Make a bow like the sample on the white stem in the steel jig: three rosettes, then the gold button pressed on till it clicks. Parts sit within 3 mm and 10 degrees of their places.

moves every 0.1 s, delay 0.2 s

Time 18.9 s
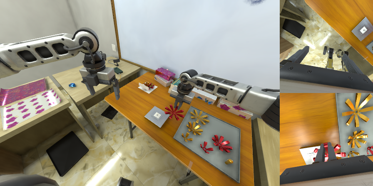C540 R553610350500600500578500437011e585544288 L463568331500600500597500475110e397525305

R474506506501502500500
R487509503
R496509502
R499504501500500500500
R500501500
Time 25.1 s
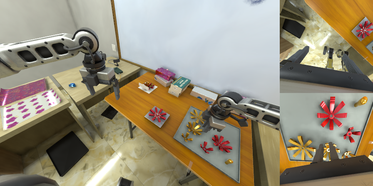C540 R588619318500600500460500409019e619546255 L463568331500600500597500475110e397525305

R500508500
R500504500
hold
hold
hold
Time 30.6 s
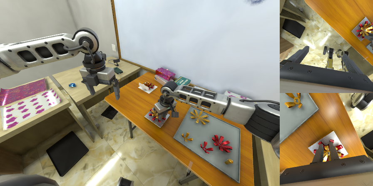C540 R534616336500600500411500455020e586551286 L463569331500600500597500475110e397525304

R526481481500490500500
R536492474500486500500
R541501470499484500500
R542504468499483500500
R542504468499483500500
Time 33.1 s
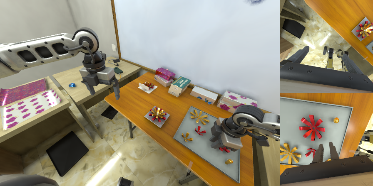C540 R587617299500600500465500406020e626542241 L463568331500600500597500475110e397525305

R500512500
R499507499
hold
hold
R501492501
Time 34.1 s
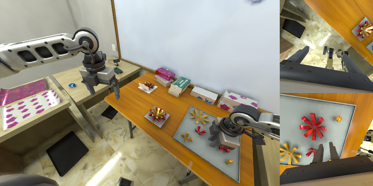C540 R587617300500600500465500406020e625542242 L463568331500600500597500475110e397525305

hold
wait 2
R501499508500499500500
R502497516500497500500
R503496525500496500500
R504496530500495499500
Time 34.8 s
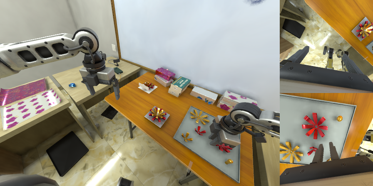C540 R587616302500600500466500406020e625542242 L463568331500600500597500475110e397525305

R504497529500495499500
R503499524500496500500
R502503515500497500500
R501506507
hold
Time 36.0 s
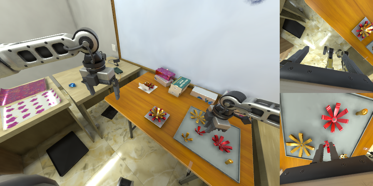C540 R590617317500600500474500403020e620544254 L463568331500600500597500475110e397525305

R501513499
R500507500
hold
hold
hold
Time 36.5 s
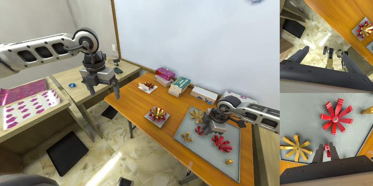C540 R589623316500600500475500403020e619546255 L463568331500600500597500475110e397525305

R500500500500500500488
hold
hold
hold
R500495500500500500497
R500487500500500500504e503491498
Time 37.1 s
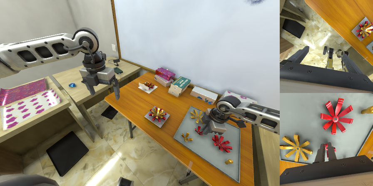C540 R589623316500600500475500403011e619546255 L463568331500600500597500475110e397525304

R498475501
R495464503500499500500
R485465508500497500500
R470477515500495500500
R458489521499493500500
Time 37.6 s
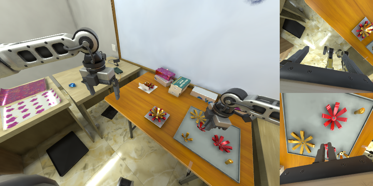C540 R588611317500600501475501403011e620542254 L463568331500600500597500475110e397525305

R454496523499492500500
R453499524500492500500
R453500524501492500500
R454500524501492500500
R454500523501492501500
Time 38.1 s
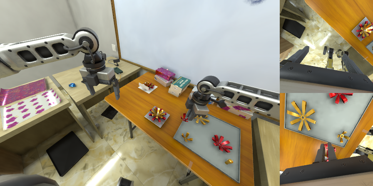C540 R563607330500600499490500400011e606542274 L463568331500600500597500475110e397525305

R455500523501493501500
R457500522500493500500
R462501519500494500500
R469503515501495500500
R480507510501496500500
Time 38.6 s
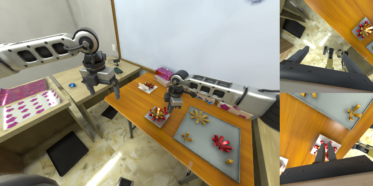C540 R540607342500600499503499400011e586543288 L463568331500600500597500475110e397525305

R490509505
R497508502
hold
hold
R500500500
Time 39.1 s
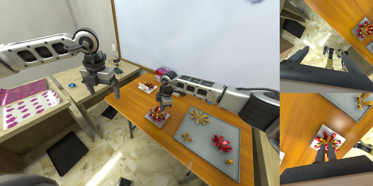C540 R534610345500600500507500400011e580545290 L463568331500600500597500475110e397525304

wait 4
R500504500
R500507500
R500509500
R500507500
R500507500
R500507500500501500500
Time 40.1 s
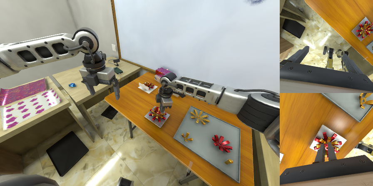C540 R534613345500600500507500400011e580546290 L463568331500600500597500475110e397525304

R500507500
R500505500
R500503500
hold
hold
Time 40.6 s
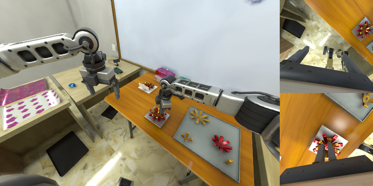C540 R534616345500600500506500400011e579548290 L463568331500600500597500475110e397525305

hold
R500500500500500500515
hold
hold
hold
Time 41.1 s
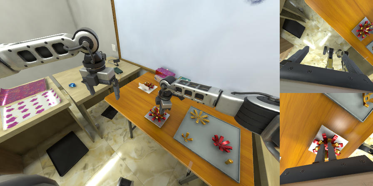C540 R534616345500600500506500400026e579548290 L463568331500600500597500475110e397525305

R500499500
R500491500
R501482499
R509476492
R519478482
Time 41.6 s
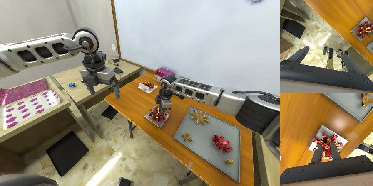C540 R534613345500600500506500400026e580546290 L463568331500600500597500475110e397525304

R529487473
R535498467
R539503464e544496471
R539504463
R539504463
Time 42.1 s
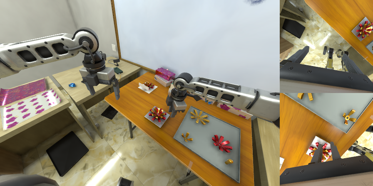C540 R550607330500600501506501400026e600542279 L463568331500600500597500475110e397525304

R539504464
R539504464
R539504463
R539504463
R539503464
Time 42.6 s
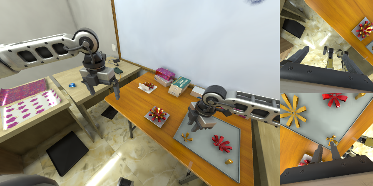C540 R570609311500600500506500400026e618541258 L463569331500600500597500475110e397525304

R538503464
R538503464
R537503465
R534504468
R528507474
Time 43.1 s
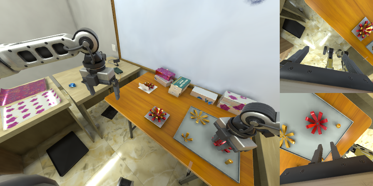C540 R590611291500600500506500400026e628538232 L463569331500600500597500475110e397525304

R521510481
R512511489
R505511495
hold
R500502500
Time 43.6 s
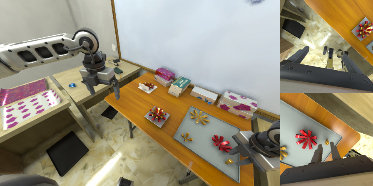C540 R600616282500600500506500400026e629537221 L463569331500600500597500475110e397525305

hold
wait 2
R498504500
R496508499
R497511499
R499512500
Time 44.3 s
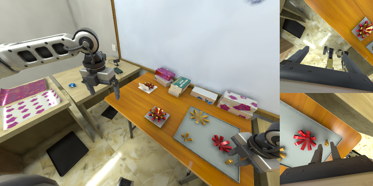C540 R599618282500600500506500400026e629537221 L463569331500600500597500475110e397525305

R500511500
R500508500
R500504500
hold
hold
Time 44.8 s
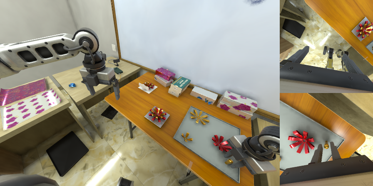C540 R599623282500600500506500400026e628539223 L463569331500600500597500475110e397525304

hold
R500500500500500500474
hold
hold
hold
R500495500
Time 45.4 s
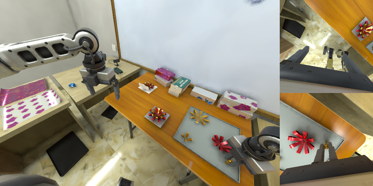C540 R599623282500600500506500400014e628539223 L463569331500600500597500475110e397525305

R500487500
R499475501
R497465502
R490464509
R477473520e500496525
R467484529
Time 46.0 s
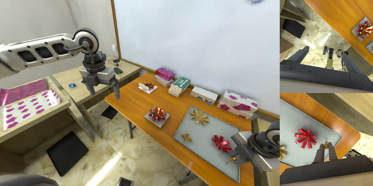C540 R598613282500600500506500400014e629536220 L463569331500600500597500475110e397525305

R463494534
R462499534
R461500535
R461500534
R461500534
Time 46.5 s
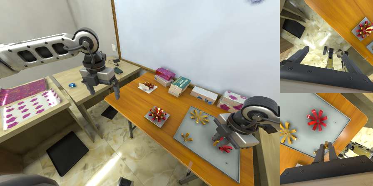C540 R582605297500600499506499400014e626537242 L463569331500600500597500475110e397525305

R462500535
R462500535e471502542
R461500534e468500540
R461500534
R461500534
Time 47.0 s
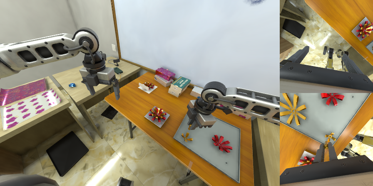C540 R559605318500600499506499400014e609540271 L463568331500600500597500475110e397525305

R462500535
R463500534
R464500532
R469501527
R475503522
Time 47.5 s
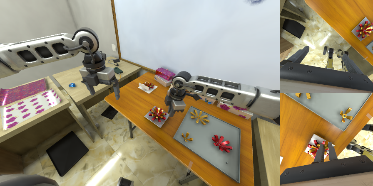C540 R539605336500600499506499400014e588542287 L463568331500600500597500475110e397525305

R484507515
R492509508
R498508503
R500504501
hold
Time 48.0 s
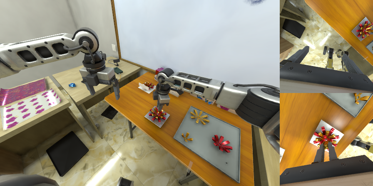C540 R530607345500600500506500400014e577543291 L463568331500600500597500475110e397525305

hold
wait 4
R500504500
R499508500
R499510499
R500509500
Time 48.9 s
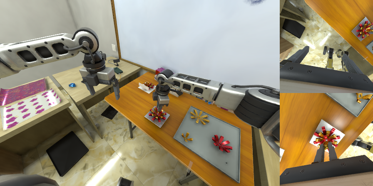C540 R530609345500600500506500400014e577544291 L463568331500600500597500475110e397525304

R500508500
R500507500
R500506500
R500506500
R500506500
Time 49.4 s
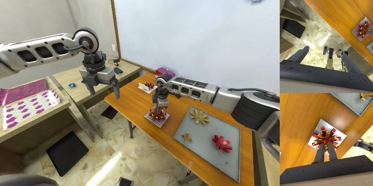C540 R529613345500600500506500400014e576546291 L463568331500600500597500475110e397525304

R500507500
R500508500
R500506500
R500504500
R500501500
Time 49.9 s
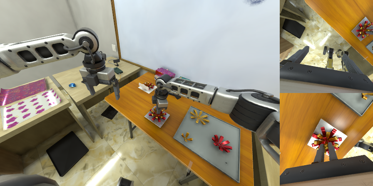C540 R529614345500600500506500400014e576547292 L463568331500600500597500475110e397525305

hold
hold
R501501499500500500516
hold
R500500500
hold
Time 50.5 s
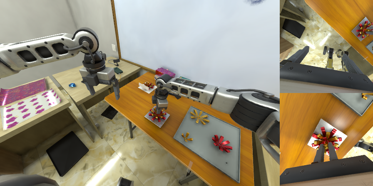C540 R529614345500600500506500400030e576547291 L463568331500600500597500475110e397525305

R500498500
R500492500
R500484500
R500474499
R501466497
